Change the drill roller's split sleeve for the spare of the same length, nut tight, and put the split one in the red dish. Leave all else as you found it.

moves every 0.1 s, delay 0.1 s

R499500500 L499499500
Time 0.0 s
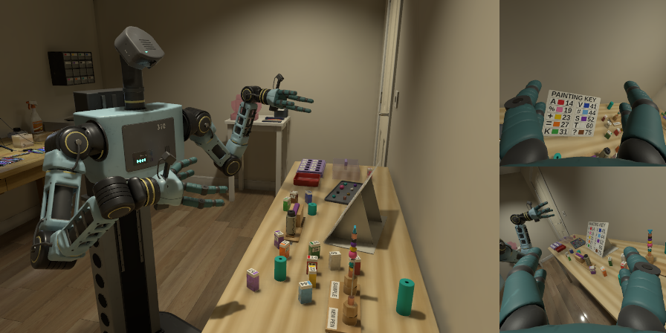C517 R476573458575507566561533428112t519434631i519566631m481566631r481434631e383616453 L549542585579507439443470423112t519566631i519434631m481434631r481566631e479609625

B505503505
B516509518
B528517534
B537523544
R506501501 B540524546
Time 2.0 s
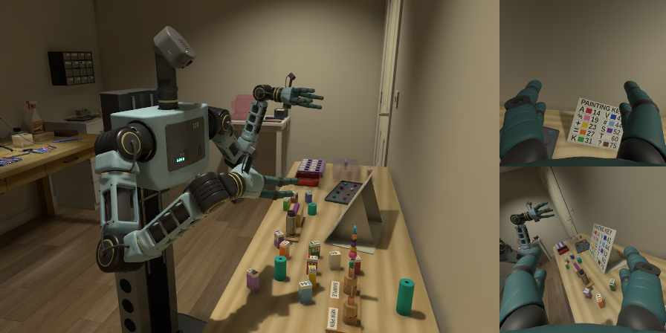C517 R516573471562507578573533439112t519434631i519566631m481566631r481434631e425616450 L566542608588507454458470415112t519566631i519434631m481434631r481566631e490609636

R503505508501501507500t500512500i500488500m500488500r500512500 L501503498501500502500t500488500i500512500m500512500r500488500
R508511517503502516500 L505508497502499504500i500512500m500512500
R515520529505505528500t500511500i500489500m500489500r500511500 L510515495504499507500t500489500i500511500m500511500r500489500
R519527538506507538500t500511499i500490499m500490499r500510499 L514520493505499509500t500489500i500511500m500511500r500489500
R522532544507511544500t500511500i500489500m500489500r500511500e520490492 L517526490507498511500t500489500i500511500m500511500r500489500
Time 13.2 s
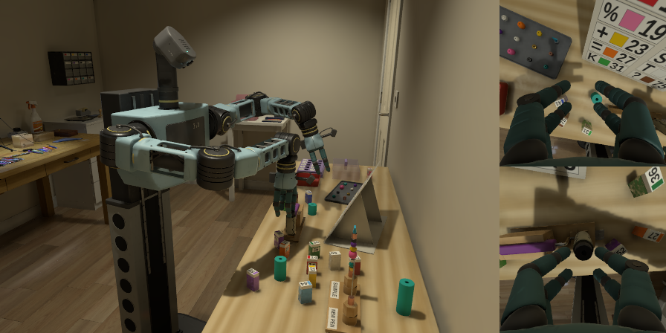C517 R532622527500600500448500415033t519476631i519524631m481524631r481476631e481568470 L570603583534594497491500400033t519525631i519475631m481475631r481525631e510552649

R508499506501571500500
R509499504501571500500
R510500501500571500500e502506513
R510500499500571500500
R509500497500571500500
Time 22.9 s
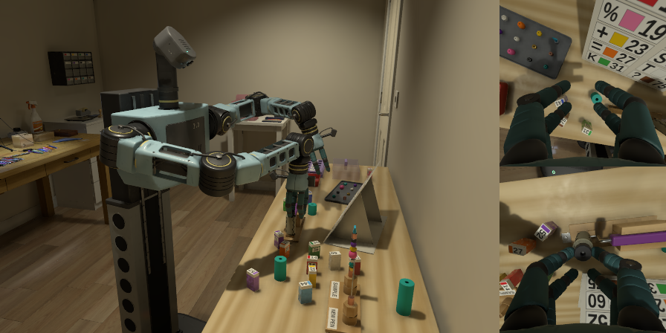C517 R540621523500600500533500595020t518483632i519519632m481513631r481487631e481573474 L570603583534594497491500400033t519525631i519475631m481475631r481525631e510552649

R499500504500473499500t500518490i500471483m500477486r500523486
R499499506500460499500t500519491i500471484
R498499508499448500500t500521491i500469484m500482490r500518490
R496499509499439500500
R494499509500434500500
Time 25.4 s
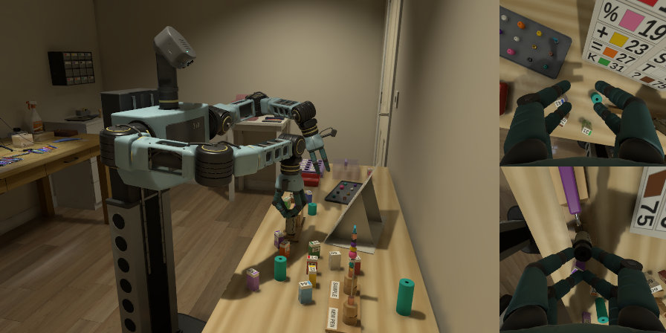C517 R534621520500600500594500465017t519484630i519517631m481505627r481495627e480565465 L570603583534594497491500400033t519525631i519475631m481475631r481525631e510552649

R510499500500433500500
R508499501500441500500
R506499502500452500500
R503499502500470499500
hold
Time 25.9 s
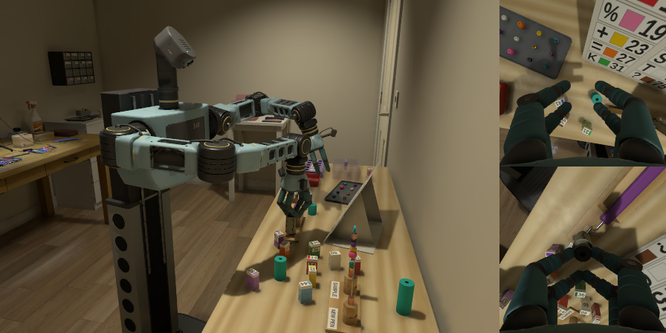C517 R538621521500600500584500554017t519484630i519517631m481505627r481495627e481564469 L570603583534594497491500400033t519525631i519475631m481475631r481525631e510552649

R499500500500495500500
hold
hold
hold
Rt500515494i500475488m500486492r500514492
R498499499500503500500t500505499i500491497m500495498r500505498
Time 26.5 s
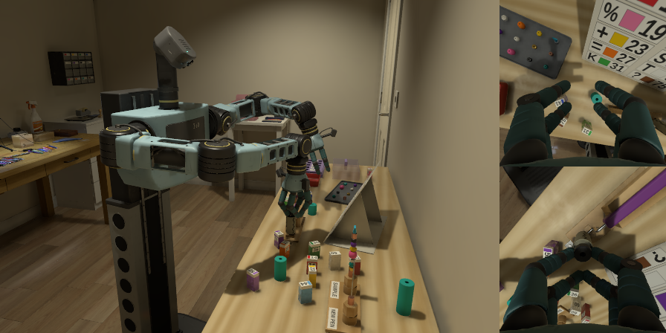C517 R538621521500600500582500558017t519483630i519517631m481505627r481495627e481564469 L570603583534594497491500400033t519525631i519475631m481475631r481525631e510552649

R497499499500512500500t500499500i500501500m500501500r500499500
R495499498500524500500t500497500i500503500m500503500r500497500
R492499497500542500500t500496500i500505500m500505500r500495500
R489499497500557500500t500494500i500506500m500512502r500488502e497505492
R488499499500567500500t500494500i500504500m500513503r500487503
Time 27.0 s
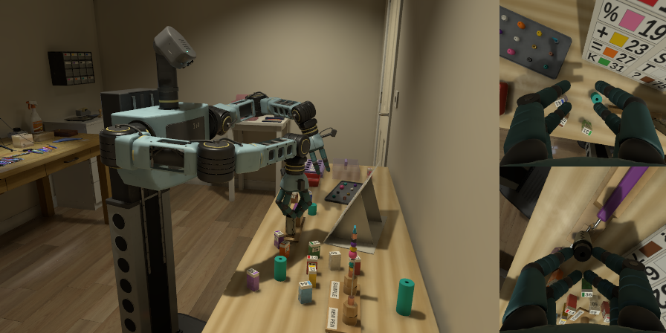C517 R536621520500600500599500516028t519478631i519522631m481511628r481489628e481564467 L570603583534594497491500400033t519525631i519475631m481475631r481525631e510552649

R488500501500570500500t500498500m500511503r500489503
R488499503500572500500m500507502r500493502
R489500505500572500500m500504501r500496501
R490499508500571500500m500503501r500497501
R492500509500571500500
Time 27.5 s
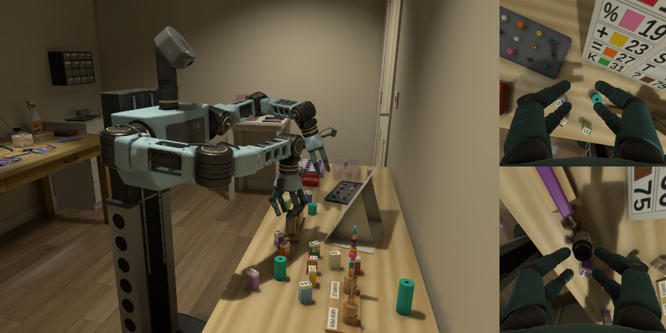C517 R532621522500600500560500420032t519476631i519524631m481523631r481477631e480566465 L570603583534594497491500400033t519525631i519475631m481475631r481525631e510552649

R495499511500571500500
R497500511500571500500
R500499511500572500500e503507512
R502499510500572500500
R504499509500571499500
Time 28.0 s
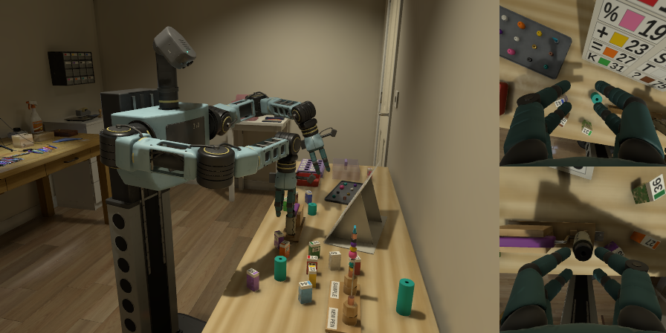C517 R531621527499600500457500410032t519476631i519524631m481524631r481476631e481568469 L570603583534594497491500400033t519525631i519475631m481475631r481525631e510552649

R506500508500571499500
R508500506500571499500
R509499504501571500500
R510499501501571500500
R510499499500571500500
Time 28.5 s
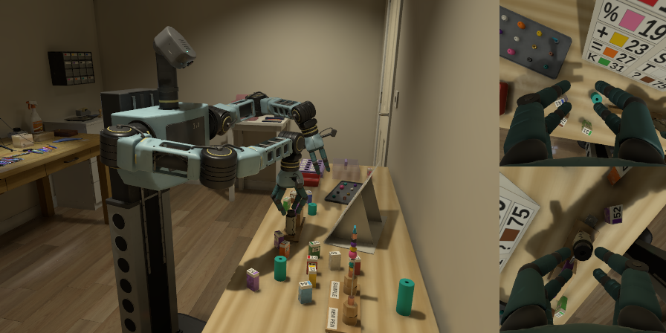C517 R535621529500600500401500485032t519476631i519524631m481524631r481476631e482569473 L570603583534594497491500400033t519525631i519475631m481475631r481525631e510552649

R509500497500571500500
R508500494500571500500
R507499492500572500500e499506503
R505499490500571500500
R503499490500571500500
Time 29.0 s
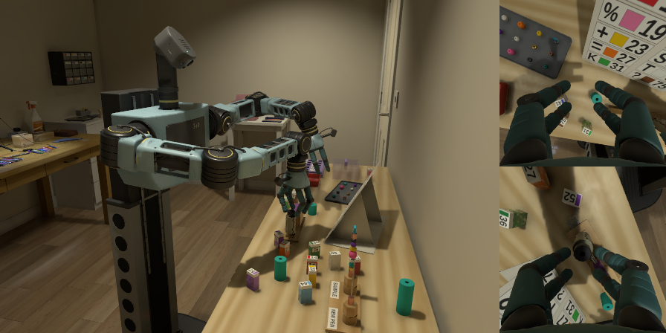C517 R539621527500600500441500581032t519476631i519524631m481524631r481476631e482570476 L570603583534594497491500400033t519525631i519475631m481475631r481525631e510552649

R501500489500569500500
R499500490500561500500
R498499491500549500500
R498499494500531500500
hold
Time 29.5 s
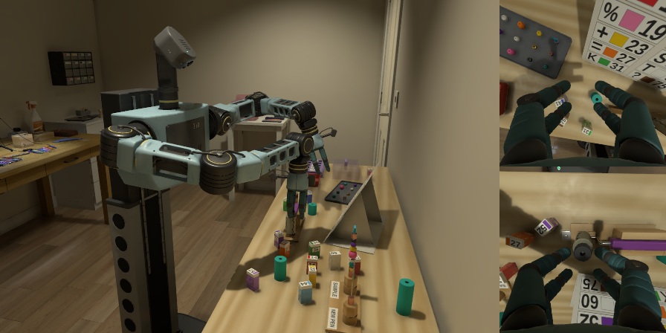C517 R540621523500600500532500595032t519476631i519524631m481524631r481476631e481572473 L570603583534594497491500400033t519525631i519475631m481475631r481525631e510552649

hold
hold
hold
Rt500511500i500488500m500488500r500512500
R498500500500498499500
R499500501500493499500t500511500i500489500m500489500r500511500
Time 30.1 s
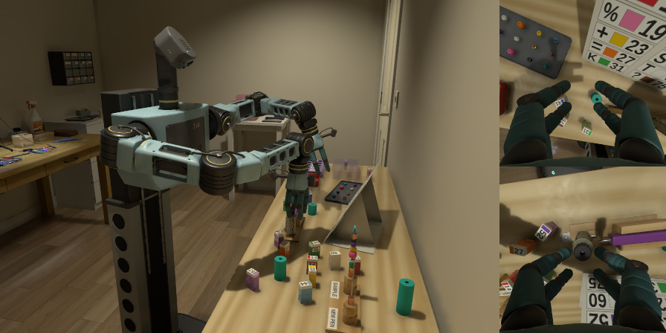C517 R540621523500600500536500593022t519481631i519519631m481519631r481481631e481572473 L570603583534594497491500400033t519525631i519475631m481475631r481525631e510552649

R499500503500485500500t500503498i500492497m500494497r500506497
R499500505500473500500t500511494i500480490m500485491r500515491
R499500507500460500500t500518490i500470483m500476485r500524485
R498499508500448500500t500519491
R497499509500439499500t500521491i500470484m500481489r500519489
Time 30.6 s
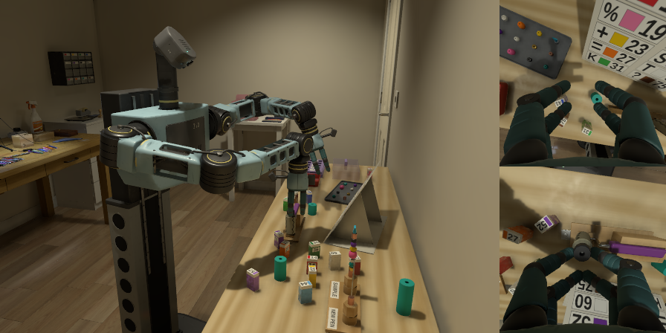C517 R540621525500600500499500600017t519483630i519516631m481505626r481495626e482571475 L570603583534594497491500400033t519525631i519475631m481475631r481525631e510552649

R495499509500434499500
R493499509500432499500
R491499507499432500500
R489499506499432500500
R488499503500432500500e499500496
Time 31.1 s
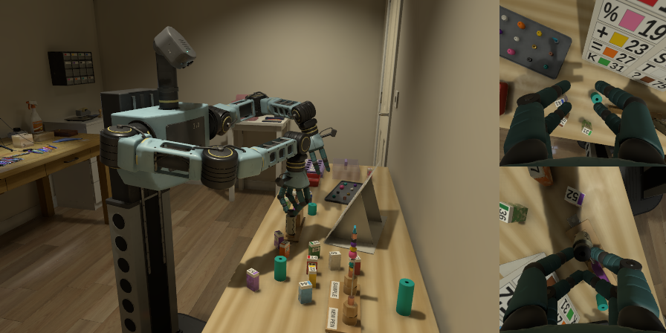C517 R538621528500600500421500561017t519483630i519516631m481505627r481495627e482569475 L570603583534594497491500400033t519525631i519475631m481475631r481525631e510552649

R488499501500432500500e499502495
R488500498500432500500e498501492
R488499497500431500500
R489499495500431500500
R490499493500432500500
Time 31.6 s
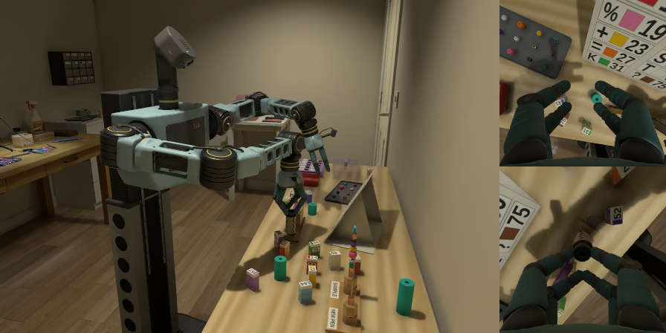C517 R533621529500600500412500453017t519483630i519516631m481505627r481495627e482569471 L570603583534594497491500400033t519525631i519475631m481475631r481525631e510552649

R492499491500432500500
R493499490500432500500
R496499489500432500500
R498500488500432500500
R500499489500432500500
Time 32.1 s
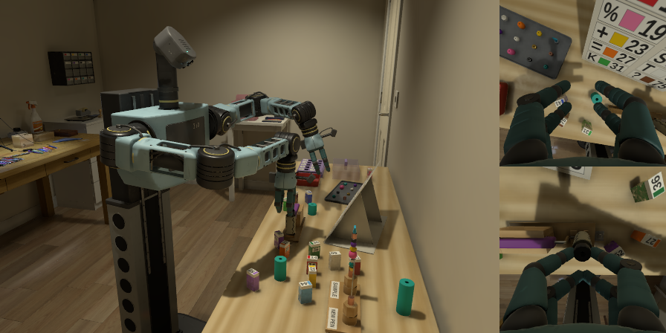C517 R531621525500600500496500400017t519483630i519516631m481505627r481495627e480567466 L570603583534594497491500400033t519525631i519475631m481475631r481525631e510552649

R502499490500431499500
R505499491500431499500
R506499492500432500500
R508499494499432500500
R509499496499432500500
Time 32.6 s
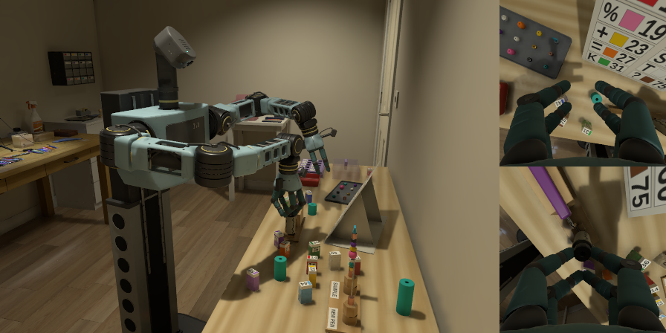C517 R533621521500600500579500438017t519483630i519517631m481505627r481495627e480565465 L570603583534594497491500400033t519525631i519475631m481475631r481525631e510552649

R509499498500431499500
R509499499500433500500
R508499501500441500500
R506499502500452500500
R502500502500470499500
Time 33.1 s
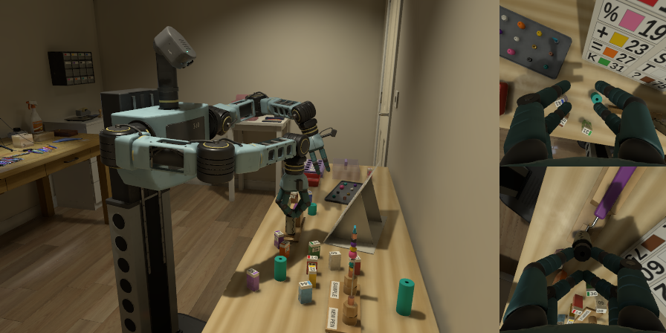C517 R537621520500600500591500541017t519483630i519516631m481505627r481495627e481563468 L570603583534594497491500400033t519525631i519475631m481475631r481525631e510552649

R500500501
R499500500500495500500
R499499500500499500500
hold
R498499500
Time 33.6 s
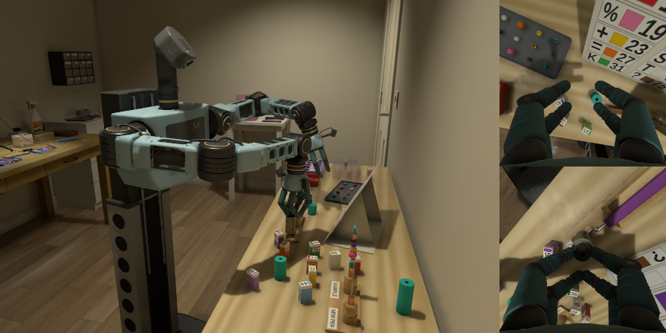C517 R538621521500600500582500558017t519483630i519516631m481505627r481495627e481563469 L570603583534594497491500400033t519525631i519475631m481475631r481525631e510552649

Ri500469483
Rt500510496i500483493m500490495r500510495
Rt500499500i500500501m500501500r500501500
R498500499500506500500t500498500i500502500m500502500r500498500
R496500498500517500500t500496500i500504500m500504500r500496500
R494500497500532500500t500494500i500506499m500510501r500489501
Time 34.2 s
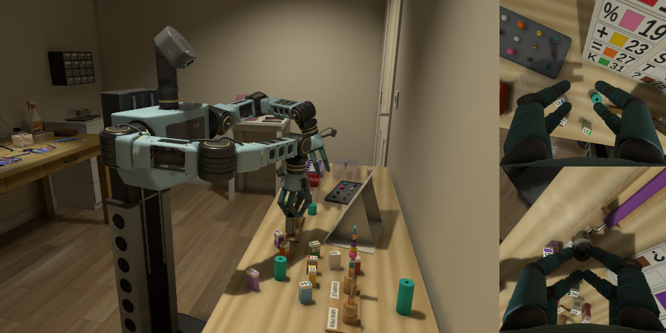C517 R538621521500600500584500554022t519480630i519519631m481508627r481493627e481563468 L570603583534594497491500400033t519525631i519475631m481475631r481525631e510552649

R491499497500547500500t500494501m500512503r500487503
R489499498500557500500t500498501m500512503r500488503e497505493
R489499499501561500500m500508502r500492502
R489499501501563500500m500505501r500495501
R490499503500564500500m500503501r500497501
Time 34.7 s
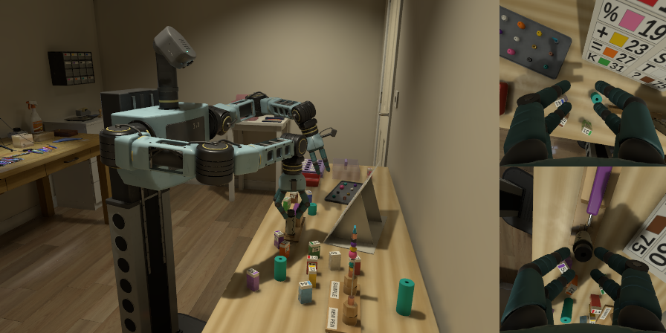C517 R534621520500600500598500481032t519476631i519524631m481521630r481479630e480565465 L570603583534594497491500400033t519525631i519475631m481475631r481525631e510552649

R490500505500564500500m500502501r500498501
R491500507500563500500
R492499508501563500500
R494499509501563500500
R496499509500564500500
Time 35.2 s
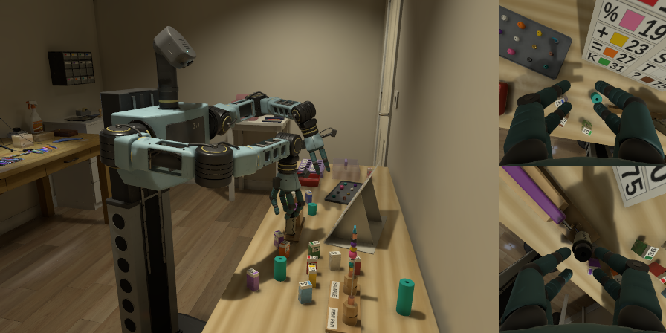C517 R531621523500600500540500408032t519476631i519524631m481524631r481476631e480566465 L570603583534594497491500400033t519525631i519475631m481475631r481525631e510552649

R499500509500564500500
R501500509500564500500
R502499510500563500500e503507513
R503499508500559500500e503505512
R503499506500552500500e502505510
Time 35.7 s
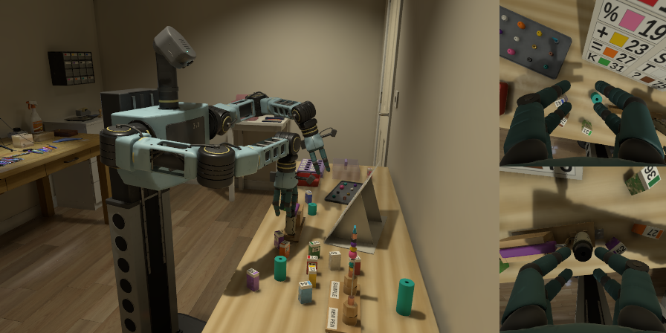C517 R531621527500600500455500411032t519476631i519524631m481524631r481476631e481567469 L570603583534594497491500400033t519525631i519475631m481475631r481525631e510552649

R503500504500538500500
R501499502501521499500
hold
R499499500500502500500
hold
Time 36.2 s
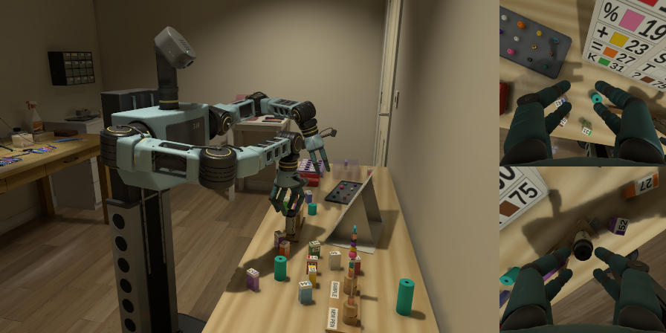C517 R533621529500600500416500445032t519476631i519524631m481524631r481476631e482568471 L570603583534594497491500400033t519525631i519475631m481475631r481525631e510552649

hold
hold
R498500499t500512500i500489500m500488500r500512500
hold
R498500499500499499500t500511500i500489501m500489500r500511500
